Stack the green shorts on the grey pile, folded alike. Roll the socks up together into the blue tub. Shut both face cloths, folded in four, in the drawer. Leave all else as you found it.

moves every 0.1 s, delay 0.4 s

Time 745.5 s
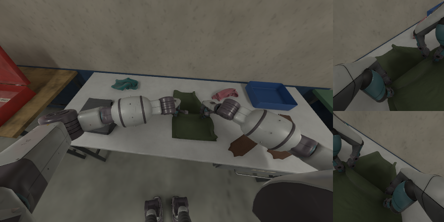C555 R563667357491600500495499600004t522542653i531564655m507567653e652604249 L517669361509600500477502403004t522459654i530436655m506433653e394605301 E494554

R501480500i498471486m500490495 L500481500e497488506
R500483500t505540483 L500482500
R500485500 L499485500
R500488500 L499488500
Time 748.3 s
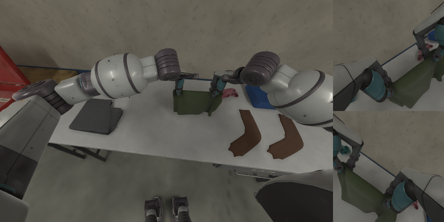C555 R563611357491600501495499600003t521542653i530565656m506567653e659584260 L517612361509600500477502403004t522459654i530436655m506434653e393579314 E494554

R500481501 L500480501
R500485500 L500485500
R500487500 L500487499
R500492500 L500491500
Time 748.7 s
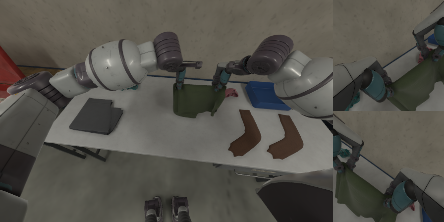C555 R563601357491600501495499600003t521542653i530565656m506567653e658581263 L517601361509600499477501403004t522459654i530436655m506434653e394573317 E494554

hold
hold
hold
hold
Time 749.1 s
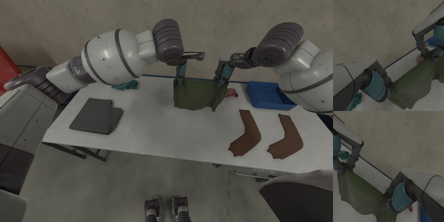C555 R563594357491600501495499600003t521542653i530565656m506567653e658580266 L517595361509600499477501403004t522459654i530436655m506434653e394570318 E494554

hold
hold
hold
hold
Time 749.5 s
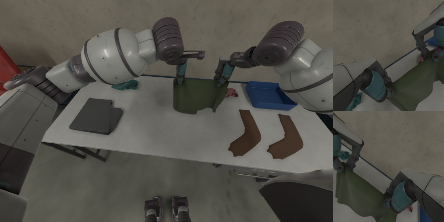C555 R563594357491600501495499600003t521542653i530565656m506567653e657580266 L517595361509600499477501403004t522459654i530436655m506434653e394569318 E494554

hold
R500499499
hold
B500502500
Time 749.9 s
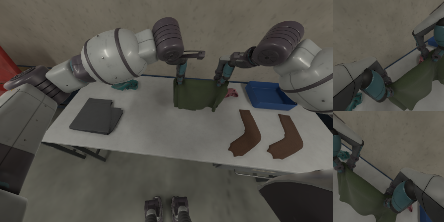C555 R563594357491600501495499600003t521542653i530565656m506567653e657580266 L517595361509600499477501403004t522459654i530436655m506434653e394569318 E494554

B500504499
B499506498
B499508498
B499511497
